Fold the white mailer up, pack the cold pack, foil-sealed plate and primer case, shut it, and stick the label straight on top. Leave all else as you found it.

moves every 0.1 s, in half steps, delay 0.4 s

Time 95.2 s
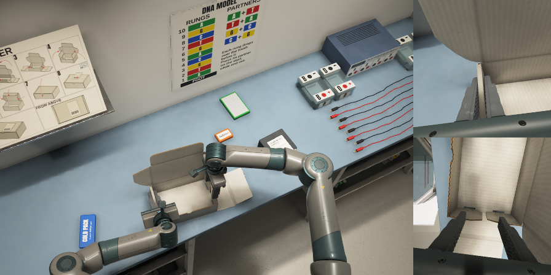C559 R528905436500600500469500595066e612838422 L471912434475553581595498531011e414860342

R562474512495544503500 L495554503505498505500
R581482522489576505500 L497552505507498504500e511538504
R589490526485600508500 L497550505510498506500
R588500530483618508500e600506486 L497554505
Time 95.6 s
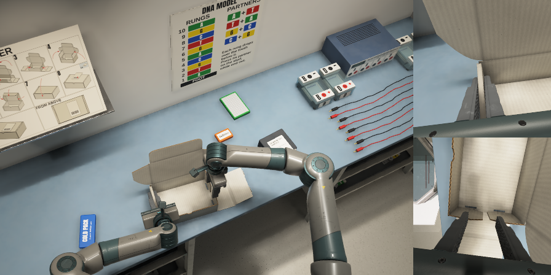C559 R530903436500600500472500596056e614837422 L471914434474552581595499532010e414862342

R585512535483624508500e601508482 L495556505512498505504
R579524539481626507500 L495554505
R575532540481624509500 L493550506
R567540539481618509500 L490540502509496504500
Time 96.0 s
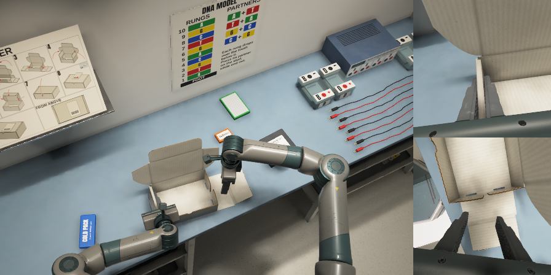C559 R544900439494600495520506598056e629838420 L471916434473552581595500532010e415862343

R556542536485606506500 L491526498503496503500
R535532525489574505500 L493510498498496500500e502500501
R517516512 L493490498500496500500e503490503
L494480501507496502500
